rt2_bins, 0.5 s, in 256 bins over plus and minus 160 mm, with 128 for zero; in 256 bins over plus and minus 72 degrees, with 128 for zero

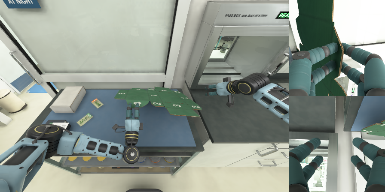R 591 -402 1110, 65 1 -76, -4 100 -2, 53, tips 19 -35 131, 19 34 131, -19 34 131, -19 -34 131. L 485 51 1109, 97 -2 25, -25 1 97, 0, tips 18 9 127, 19 -5 126, -19 -8 127, -19 6 126. Base. Head 0 45. Camera 135 -3 1528, 71 0 -71, 0 -100 0

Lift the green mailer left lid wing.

0 116 92 130 57 117 168 139 128 129 128 128 127 128 128 127 128 128 128 128 180 190 148 128 120 86 255 128 128 128 128 127 129 128 128 127 128 127 127 128 128 128 128 128
